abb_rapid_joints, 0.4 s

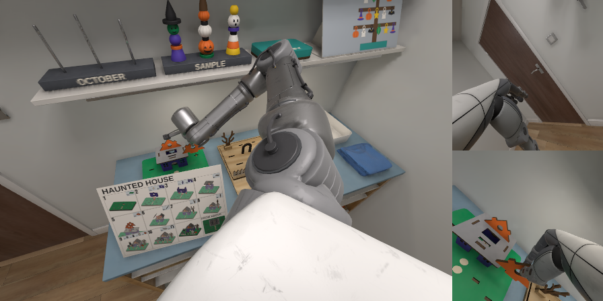R joints 56 84 -93 119 32 -69 108, 545 -484 991, -12 -11 -99, 79 -61 -3, 0, tips 17 42 134, 18 58 136, 7 48 68, -11 47 60. L joints -10 52 -20 132 -7 -50 57, 521 354 1042, 46 0 -89, -89 0 -46, 104, tips 9 10 133, 25 -112 135, 6 -113 135, -11 -113 131. Torso joints 872. Base. Head -58 47. Camera 96 -68 1570, 36 -58 -73, -85 -53 0
T_ROB_R: MoveAbsJ [55.8,83.5,-92.6,119.4,32.3,-69.1,107.7], vmax, fine, tool0;
T_ROB_R: g_MoveTo 0.0;
T_ROB_R: Set_thumb [17.2,42.1,134.1];
T_ROB_R: Set_index [18.1,57.6,135.8];
T_ROB_R: Set_middle [7.1,48.3,68.2];
T_ROB_R: Set_ring [-10.7,47.1,59.9];
T_ROB_L: MoveAbsJ [-10.3,51.8,-19.7,132.4,-7.4,-49.7,57.3], vmax, fine, tool0;
T_ROB_L: g_MoveTo 103.7;
T_ROB_L: Set_thumb [8.8,9.9,133.1];
T_ROB_L: Set_index [24.9,-112.4,134.9];
T_ROB_L: Set_middle [6.5,-112.6,135.3];
T_ROB_L: Set_ring [-11.3,-113.1,131.3];
Set_torso [872.0];
Set_base [0.0,0.0,0.0];
Set_head [-58.1,47.0];

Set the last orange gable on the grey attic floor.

T_ROB_R: MoveAbsJ [62.5,71.4,-91.0,108.0,43.6,-72.0,101.4], vmax, fine, tool0;
T_ROB_R: Set_thumb [21.1,73.1,119.4];
T_ROB_R: Set_index [24.1,25.6,118.6];
T_ROB_R: Set_middle [7.1,47.8,68.6];
T_ROB_R: Set_ring [-10.7,46.5,60.3];
T_ROB_L: MoveAbsJ [-10.4,51.9,-19.6,132.5,-7.4,-49.7,57.4], vmax, fine, tool0;
Set_base [0.0,0.1,0.0];
